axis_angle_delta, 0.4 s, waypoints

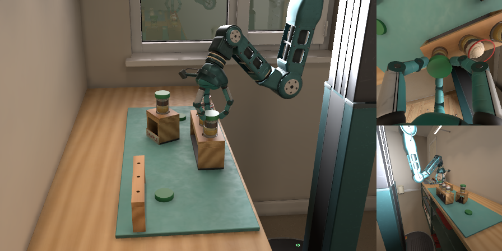R 385 87 189, 0 -1 -100, -80 -60 1, 49, tips 0 -33 151, 29 17 152, -28 16 151. Base. Camera 599 1333 703, -10 -91 -40, -99 11 0

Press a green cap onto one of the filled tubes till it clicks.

position: 0.1 0.2 -0.2; gripper: 4.7; thumb: 0.0 -0.1 0.0; index: 0.1 0.0 0.0; middle: -0.1 0.0 0.0
base: 0.0 0.0 0.0
